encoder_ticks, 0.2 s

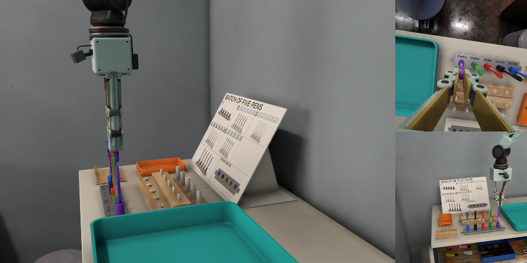R joints 49 31 116 0 33 40, 465 -501 1010, 0 0 -100, 100 1 0, 10. Torso joints 152. Camera -449 -431 1223, 94 -28 -21, -29 -96 -1
2605,2396,3371,2048,2428,2506,10,152

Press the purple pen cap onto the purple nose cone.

2605,2395,3371,2048,2426,2506,0,152
